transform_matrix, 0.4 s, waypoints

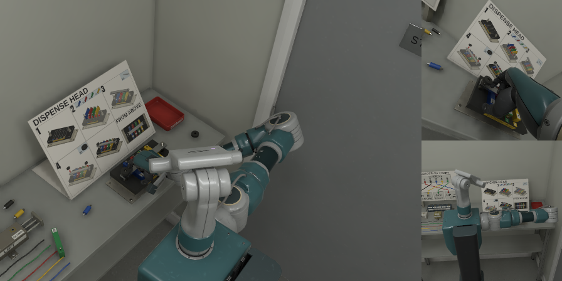R 444 -291 84, 34 -1 -94, 94 -7 34, 28, tips 15 16 124, 15 75 126, 6 43 74, -10 40 66, -22 39 60. Base. Camera -190 478 1331, 31 -61 -73, -82 -56 12
matrix: 0.073 0.936 0.343 0.444 0.997 -0.073 -0.013 -0.291 0.013 0.343 -0.939 0.084; gripper: 0.028; thumb: 0.015 0.016 0.124; index: 0.015 0.075 0.126; middle: 0.006 0.043 0.074; ring: -0.010 0.040 0.066; little: -0.022 0.039 0.060
base: 0.000 0.000 0.000

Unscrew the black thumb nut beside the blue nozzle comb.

matrix: 0.078 0.958 0.276 0.475 0.996 -0.062 -0.065 -0.277 -0.046 0.280 -0.959 0.087; gripper: 0.030; thumb: 0.016 0.015 0.124; index: 0.015 0.078 0.125; middle: 0.006 0.044 0.074; little: -0.021 0.039 0.060
base: 0.000 0.000 0.001
